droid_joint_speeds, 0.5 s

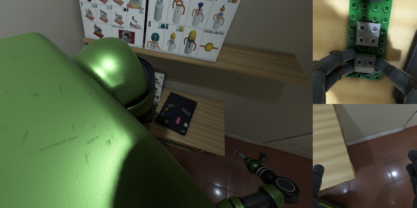R joints 12 6 98 49 -97 45, 597 -201 1055, 62 19 -76, 43 -90 13, 126, tips 0 -75 146, 12 74 147, -12 74 147. L joints 68 -12 94 38 -93 57, 266 473 877, 13 15 -98, 65 -76 -3, 30, tips 0 24 144, 12 -23 147, -12 -23 144. Torso joints 815. Base. Head 58 59. Camera 68 57 1805, 27 44 -86, 85 -53 0

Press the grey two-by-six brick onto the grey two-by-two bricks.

[0.00, 0.00, 0.00, 0.00, 0.00, 0.00, 0.00, 0.000, 0.000, 0.000, 0.000, 0.000, 0.000, 0.000, 0.000, 0.000, -0.07, -0.06, 0.25, -0.06, -0.17, -0.09, 0.66, 0.000, 0.015, 0.003, 0.000, -0.015, 0.000, 0.000, -0.012, 0.002, 0.001, 0.000, 0.000, 0.000, 0.00, 0.00]
